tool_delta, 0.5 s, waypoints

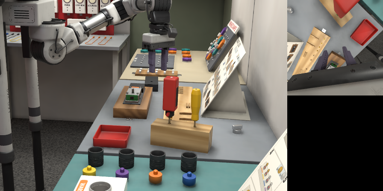R 57 316 1408, 1 100 1, -74 1 -67, 45. Base. Camera 1405, 1 28 96, 100 -2 0

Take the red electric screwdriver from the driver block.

R607545462500501447512 B500500500
